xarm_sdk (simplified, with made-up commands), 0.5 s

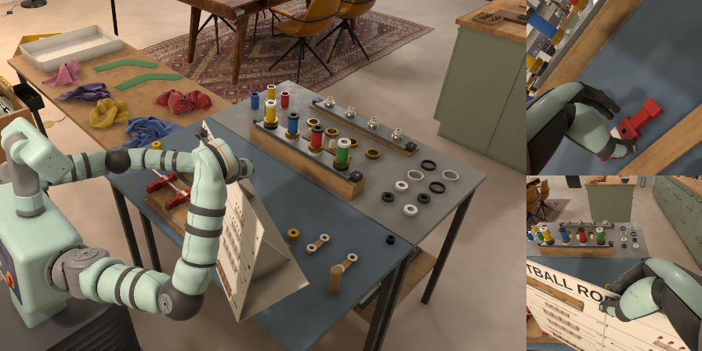R 424 -380 448, 7 66 -75, 92 -33 -21, 0, tips 13 31 104, 19 42 105, 4 43 104. L 680 -47 21, 0 0 -100, -100 -1 0, 43, tips 13 -12 104, 18 -67 105, 3 -67 105. Base. Camera -59 -998 1089, 53 56 -64, 72 -69 0
right.set_servo_cartesian([423.8, -379.7, 447.7, -164.3, -39.0, 60.1])
right.set_gripper_position(0)
right.move_thumb(13.4, 31.4, 104.3)
right.move_index(18.9, 42.4, 105.4)
right.move_middle(3.7, 42.6, 103.7)
left.set_servo_cartesian([680.1, -47.1, 21.3, 179.8, -0.1, -89.6])
left.set_gripper_position(450)
left.move_thumb(12.6, -11.5, 104.4)
left.move_index(17.6, -67.0, 105.4)
left.move_middle(3.3, -66.6, 104.9)
base.move(0.0, 0.0, 0.0)

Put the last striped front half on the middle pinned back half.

right.set_servo_cartesian([423.5, -379.4, 448.5, -164.4, -38.9, 60.2])
right.move_thumb(15.2, 42.5, 100.3)
right.move_index(17.1, 34.7, 102.3)
right.move_middle(3.7, 39.5, 102.6)
left.set_servo_cartesian([680.5, -47.7, 2.7, 179.8, -0.1, -89.6])
left.set_gripper_position(452)
left.move_thumb(12.7, -11.3, 104.4)
left.move_index(17.6, -66.4, 105.3)
left.move_middle(3.3, -66.3, 104.8)
base.move(0.0, 0.1, 0.0)
